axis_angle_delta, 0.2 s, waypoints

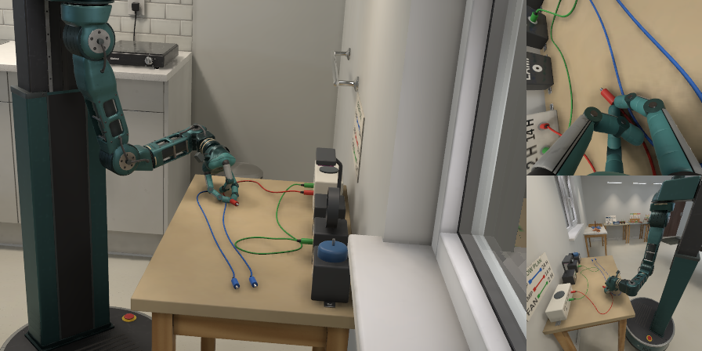R 285 319 775, 66 -8 -74, -74 9 -67, 16, tips 0 29 106, 8 5 148, -9 5 150. Base. Camera 1716 -824 1487, -71 62 -33, 65 76 5

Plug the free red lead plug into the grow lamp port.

position: 0.0 -0.1 -0.2; rotation: -0.87 0.40 -0.30 0.1; gripper: 0.1; thumb: 0.0 0.0 0.0; index: -1.3 -0.6 -0.9; middle: 0.6 -0.2 -0.3
base: 0.0 0.0 0.0
